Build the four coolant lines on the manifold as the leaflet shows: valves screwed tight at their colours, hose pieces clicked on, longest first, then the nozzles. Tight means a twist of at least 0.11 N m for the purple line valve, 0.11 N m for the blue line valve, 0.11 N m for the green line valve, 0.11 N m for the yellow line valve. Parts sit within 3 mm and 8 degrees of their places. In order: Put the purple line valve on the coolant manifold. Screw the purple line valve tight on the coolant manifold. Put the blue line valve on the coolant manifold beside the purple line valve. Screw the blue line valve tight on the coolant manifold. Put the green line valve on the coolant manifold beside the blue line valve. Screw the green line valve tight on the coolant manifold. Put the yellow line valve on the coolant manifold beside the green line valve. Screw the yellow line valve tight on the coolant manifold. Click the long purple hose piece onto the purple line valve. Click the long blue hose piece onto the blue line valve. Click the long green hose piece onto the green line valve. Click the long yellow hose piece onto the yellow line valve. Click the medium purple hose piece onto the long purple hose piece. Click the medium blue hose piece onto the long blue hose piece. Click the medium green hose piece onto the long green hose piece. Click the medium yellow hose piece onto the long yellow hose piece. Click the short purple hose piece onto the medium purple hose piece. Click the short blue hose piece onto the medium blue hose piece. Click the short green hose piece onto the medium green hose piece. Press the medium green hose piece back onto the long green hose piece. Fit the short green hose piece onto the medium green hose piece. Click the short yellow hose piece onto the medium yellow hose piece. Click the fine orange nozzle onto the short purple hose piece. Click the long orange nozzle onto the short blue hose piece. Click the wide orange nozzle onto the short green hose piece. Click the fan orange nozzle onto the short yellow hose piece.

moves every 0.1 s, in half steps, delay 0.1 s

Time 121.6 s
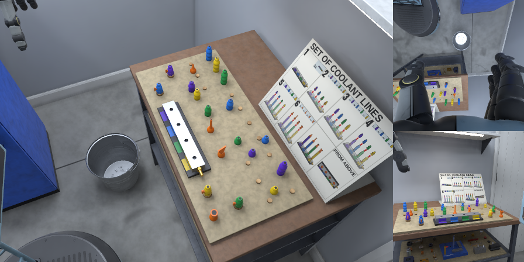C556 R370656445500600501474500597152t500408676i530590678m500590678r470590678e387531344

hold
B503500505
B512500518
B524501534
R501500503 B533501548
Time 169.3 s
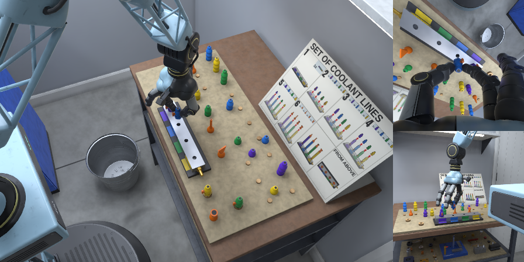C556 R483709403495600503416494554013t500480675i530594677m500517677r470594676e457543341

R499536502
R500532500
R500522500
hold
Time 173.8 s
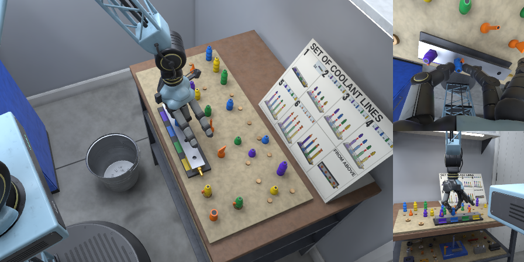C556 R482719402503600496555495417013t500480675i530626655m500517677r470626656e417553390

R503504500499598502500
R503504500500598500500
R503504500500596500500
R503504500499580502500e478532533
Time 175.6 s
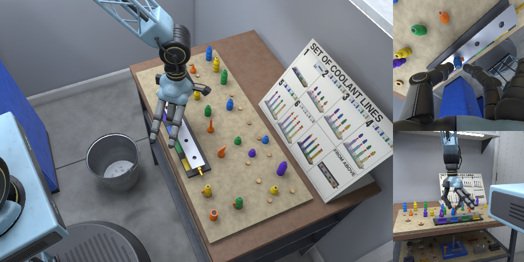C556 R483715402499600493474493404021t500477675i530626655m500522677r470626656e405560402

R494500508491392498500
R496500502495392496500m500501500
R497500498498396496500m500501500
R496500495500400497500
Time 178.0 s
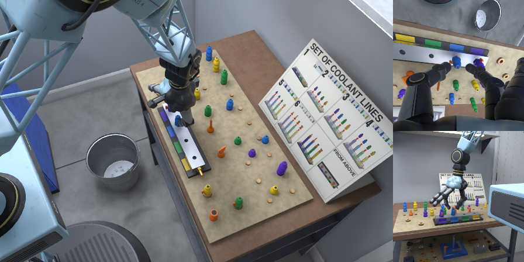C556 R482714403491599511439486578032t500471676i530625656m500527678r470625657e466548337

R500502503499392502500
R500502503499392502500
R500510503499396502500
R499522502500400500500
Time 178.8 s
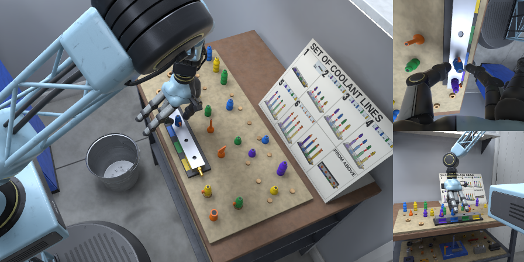C556 R483719404487599493413486452032t500471676i530625656m500527678r470625657e484566330

R500500500500500500500
hold
hold
Rt500503500m500496500
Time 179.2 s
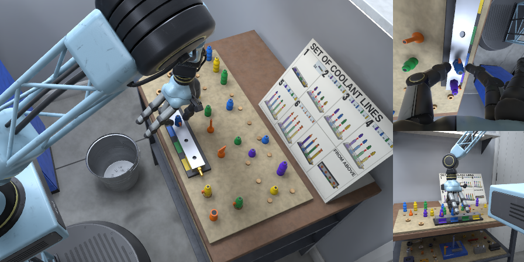C556 R483720404487599493414486451032t500471676i530625656m500527678r470625657e484567331

Rt500506500m500493500
Rt500509500m500490500
Rt500511500m500494500
Rt500500501m500499499
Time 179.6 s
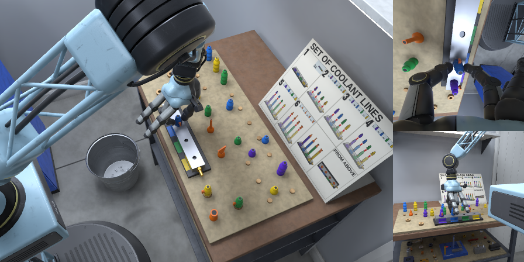C556 R483721404487599493414486451020t500477676i530625656m500520679r470625657e484567331

Rt500508496i500496504m500483493r500498502
Rt500518491i500493506m500467484r500494505
Rt500526486i500493506m500458476r500491508
R501500498500512500500t500525488i500492506r500492506
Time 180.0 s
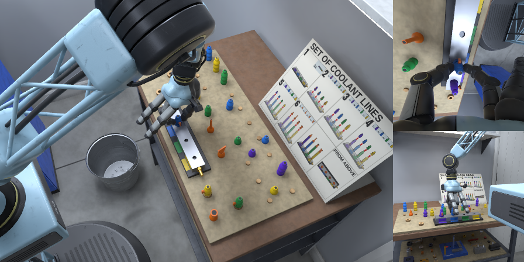C556 R483721404488599493414486451015t500479675i530620661m500518678r470621660e484566331

R501500498500536500500t500526488i500492506m500458477r500492506
R502498497500564500500i500492506r500492506
R501500496500588500500i500492505r500492505
R502500494500602500500i500492505r500492505
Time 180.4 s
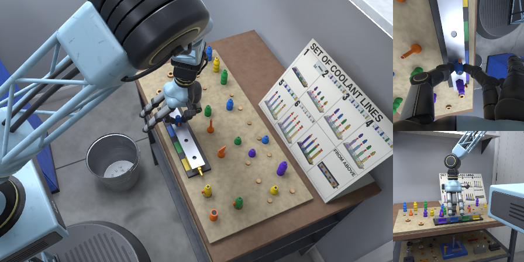C556 R483721403486599498402486483015t500480675i530611668m500518677r470611668e482564331

R502500494500608500500i500492505r500494504
R500500493500610500500i500492505r500493504
R499500494500610500500i500493504r500495503
R498500493500608500500
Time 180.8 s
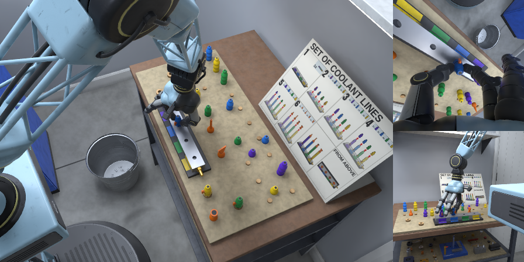C556 R483721403489599509421485560014t500480675i530601674m500518677r470602673e474556335

R498500493500608500500
R496500495499604502500
R496498495497598500500
R496498495498592499500
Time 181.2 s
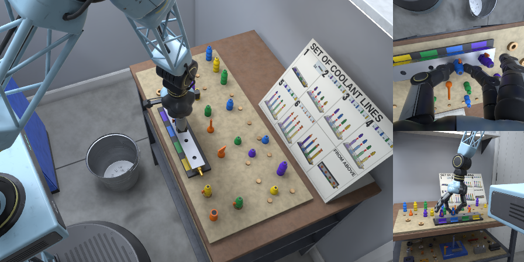C556 R483721402498599515488485598014t500480675i530598675m500518678r470601674e462549345

R495498496498588499500
R497498498500584500500
R497498498500582500500
R497498498498580499500
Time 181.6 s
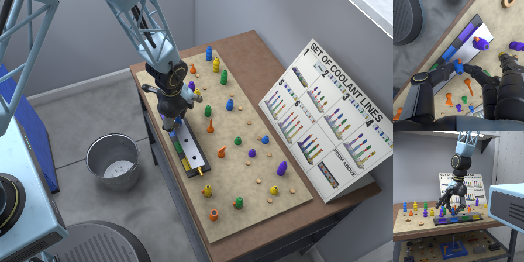C556 R482721402507599513550485585014t500480675i530598675m500518678r470601674e450545358

R497498500498578499500
R497498500500576500500
R497498500500576500500
R497498500498578499500
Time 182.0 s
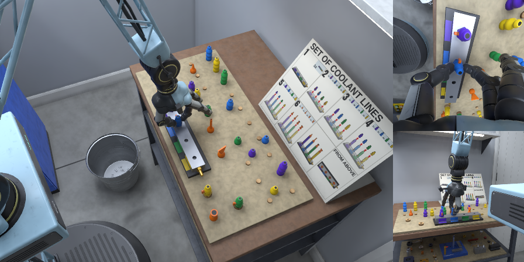C556 R482721402513599507589486543014t500480675i530598675m500518678r470601674e438545370

R497498500498580499500e423518570
R499500502500582500500
R499500502500584500500
R500500503499590502500
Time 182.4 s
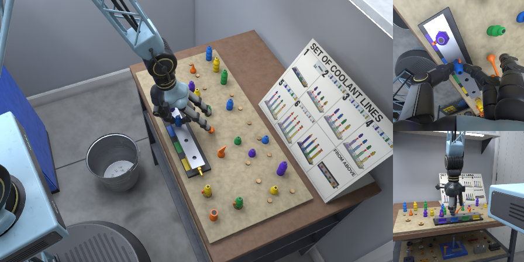C556 R482721402514599498597486482014t500480675i530598675m500518677r470601674e424549383

R500500503497596500500
R500500503498596499500
R502500504498596499500
R503500502500598500500e456552552
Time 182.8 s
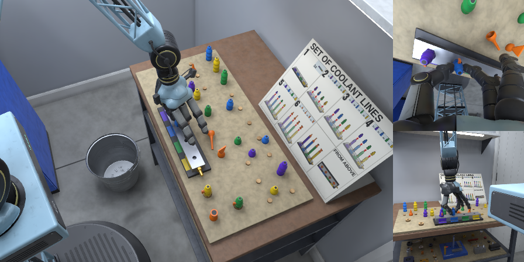C556 R482721402508599488553486417014t500480675i530598675m500518678r470601674e407560400

R503500502500598500500
R504500501500598500500
R507500500499600502500
R506500499499588502500e494538528
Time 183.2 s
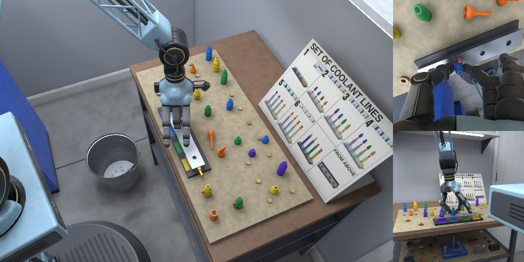C556 R483721402499599486491486401014t500480675i530598675m500518678r470601674e403568407

R506498499500568500500
R506498499500542500500
R506498499500518500500
hold
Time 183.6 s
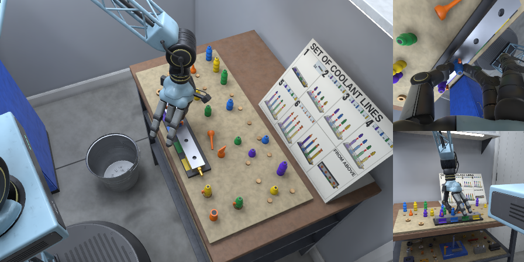C556 R483721402493599487449485415014t500480675i530598675m500518678r470601674e402574412

R503498500
Rt500524489i500499500m500460478
Rt500512495m500479491
Rt500499500i500501500m500499500
R504496498i500501500m500501500
R504496498t500499500
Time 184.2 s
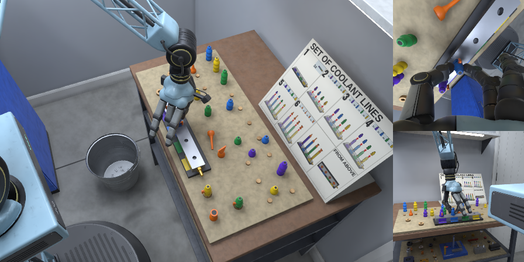C556 R483721402493599488448486416018t500479675i530599675m500520678r470601674e402574412

R501490498500492500500m500499499
R501480498500484500500t500498500m500500499
R497474500500458500500t500494500i500503498m500504499r500503498
R495476504500422500500t500493501i500514492m500506500r500513492e486462475
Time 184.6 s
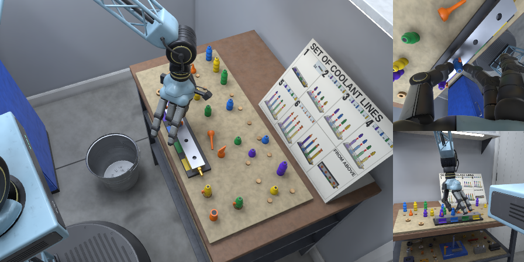C556 R483718402494599487457486411020t500477675i530599675m500521678r470601674e402572410

R492484507500402500500i500519487r500514491
R494492508500398500500i500518487r500513491
R496498505501400498500r500509493
R494500501500400497500i500509493r500508493
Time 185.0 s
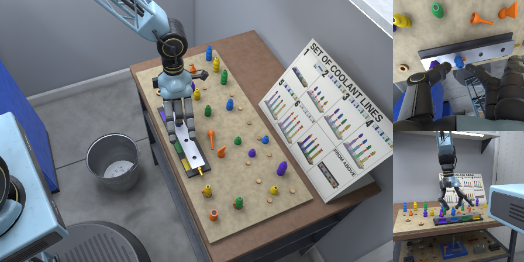C556 R482715403503599486527486405031t500471676i530615665m500526678r470616664e401563404

R496498499500400497500r500507494
R497498498501402498500i500508493
R499500494500402500500i500505496
R499500494500408500500i500504496
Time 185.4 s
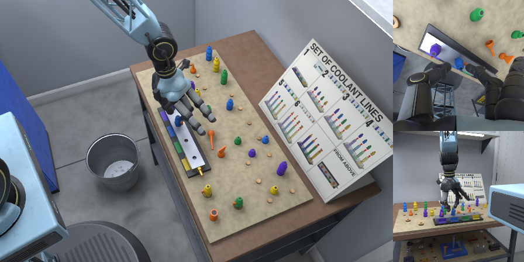C556 R482715404513599493585485450032t500471676i530622659m500527678r470624657e408552393

R499498494500414500500i500502498
R501498496502418501500i500501499
R502500494502424501500
R502500497500428500500
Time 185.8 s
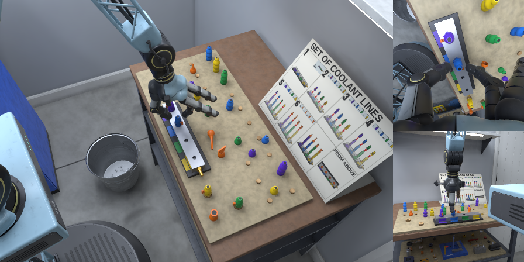C556 R482715403514599502598485514032t500471676i530625657m500527678r470624657e420545380

R501500496500428500500
R501498496502428501500
R504498495502430501500
R504500495502430501500
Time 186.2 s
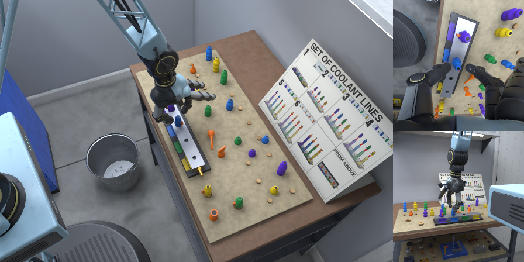C556 R482715403512599509576485563032t500471676i530625657m500527678r470624657e432542368

R502500497500430503500
R502500497500430503500
R502500497502426501500
R504502498502422501500
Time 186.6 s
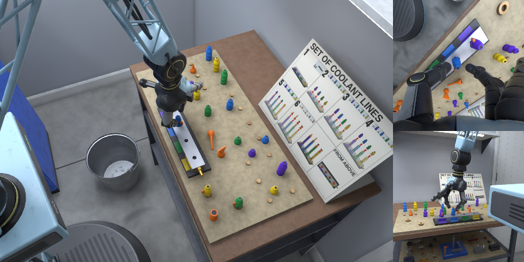C556 R482715403505599513531486594032t500471676i530625657m500527678r470624657e444541356

R504502498499418502500
R504502498499410502500
R503500500500402503500
R504500498500396503500
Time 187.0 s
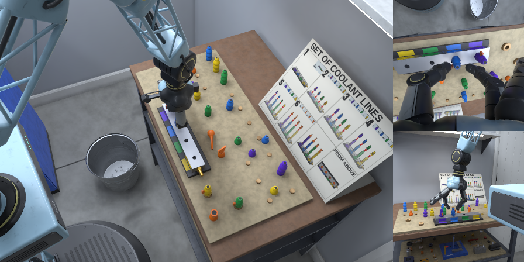C556 R482715403496599513466486593032t500471676i530625657m500527678r470624657e457544345

R504500501500394503500
R502502501500392503500
R502502501499390502500e548538476
R503502502500392500500
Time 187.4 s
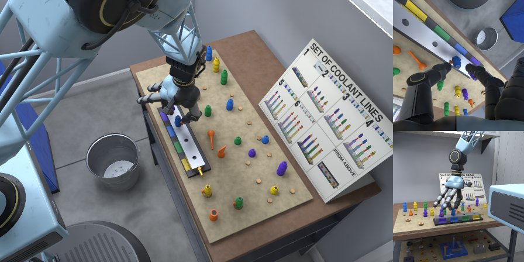C556 R483715403487599506409486538032t500471676i530625657m500527678r470624657e470552334

R499502504502392501500
R498510503499408502500
R499522502499432502500
R498528503500460500500
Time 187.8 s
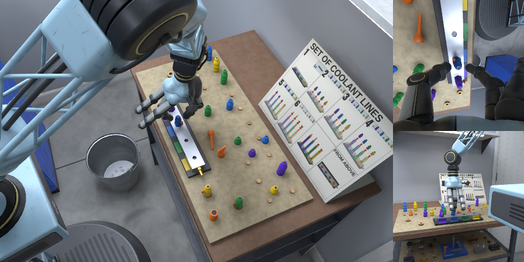C556 R483716403486599495407486466032t500471676i530625657m500527678r470624657e478560331

R500526500500484500500
R498516499
R500506500
hold
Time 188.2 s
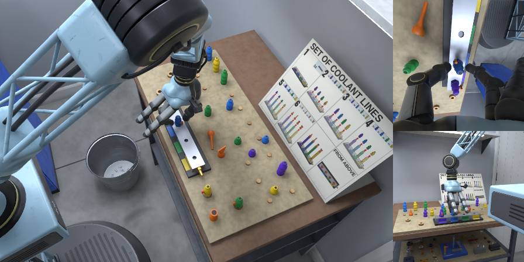C556 R483721404487599494412485454032t500471676i530625657m500527678r470624657e482565333

hold
Rt500502500m500498500
Rt500506500m500495500
Rt500509500m500491500
Rt500511500m500489500
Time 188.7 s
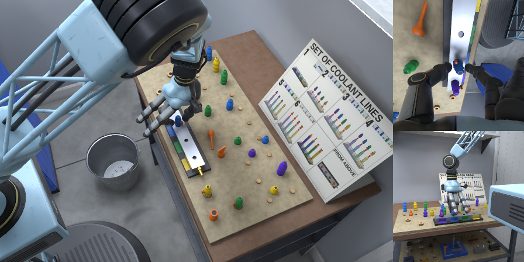C556 R483721404487599494412485455026t500474676i530625657m500524678r470624657e482564333

Rt500504499i500499501m500494498
Rt500512495i500495504m500481492r500497502
Rt500522489i500493506m500466482r500494505
Rt500527486i500492506m500460477r500493506
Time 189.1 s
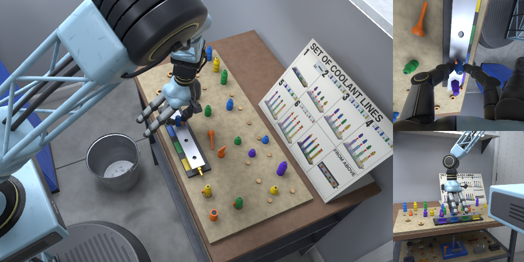C556 R483721403487599494412485455016t500479676i530622659m500519678r470622659e482564333

Ri500492506r500492506
Rt500527487i500492506m500459477r500492506
Ri500492505r500492506
Ri500492505r500492505
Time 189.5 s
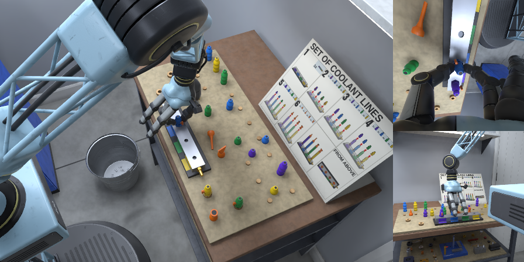C556 R483721404487599494412485455015t500480675i530612667m500519677r470613666e482565333

Ri500492505r500492505
Ri500492505
Ri500492505r500494503
R500496500
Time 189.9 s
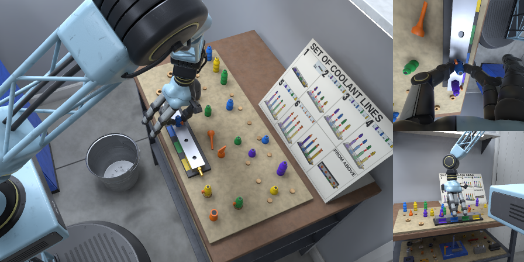C556 R483721404487599494412485455015t500480675i530602673m500519677r470605672e482565333

Ri500496502r500495503
Rr500495502
hold
hold
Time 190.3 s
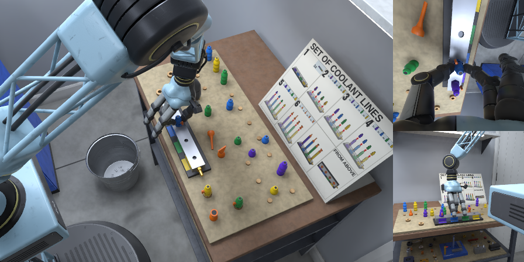C556 R483721404487599494412485455015t500480675i530597676m500519677r470598675e482565333

Ri500510494r500510495
Ri500517490r500517490
Ri500516490r500516490
Ri500516489r500516489
Ri500515488r500513490
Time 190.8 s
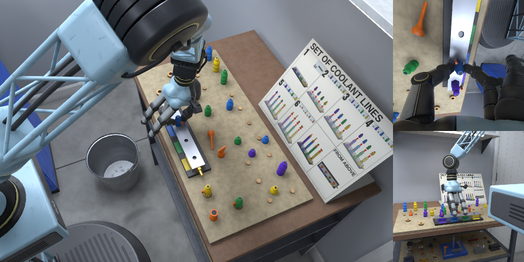C556 R483721404487599494412485455015t500480675i530611667m500519677r470611667e482565333

Rr500511491
hold
hold
hold
